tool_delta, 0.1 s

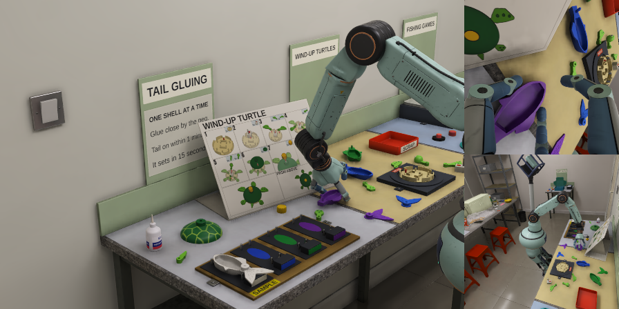R 308 792 1837, 40 76 50, 91 -32 -25, 71, tips 0 -44 147, 38 22 146, -37 22 147. Base. Camera 823, -1 34 94, 100 3 0

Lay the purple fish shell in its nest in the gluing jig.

R499500502500500500480t500512498i486492497m514492497 B500500500
